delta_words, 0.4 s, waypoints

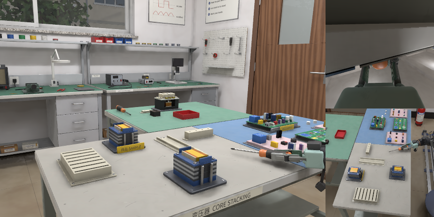R 388 313 840, -81 17 57, -58 0 -82, 32. Base. Camera 343, 0 19 98, 100 -2 0

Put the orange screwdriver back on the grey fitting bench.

R down 12 tipaway 0 close 32 B500500500
